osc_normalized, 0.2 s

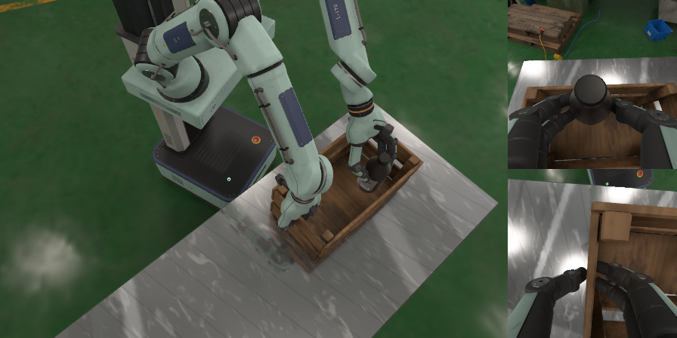R 604 -383 922, 0 0 -100, 33 94 0, 8, tips 0 -19 177, 15 12 177, -15 12 177. L 729 -190 1030, 53 -23 -82, -33 -94 5, 54, tips 0 37 176, 15 -39 178, -15 -39 178. Camera 677 -734 1889, -23 39 -89, 86 51 0

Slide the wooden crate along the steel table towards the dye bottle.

[0.001, 0.002, 0.003, 0.000, 0.000, 0.000, 0.81, 0.000, -0.034, -0.001, 0.000, 0.032, 0.002, 0.000, 0.032, 0.002, 0.001, 0.001, -0.287, 0.000, 0.000, 0.000, 0.48, 0.000, 0.000, 0.000, 0.000, 0.000, 0.000, 0.000, 0.000, 0.000]
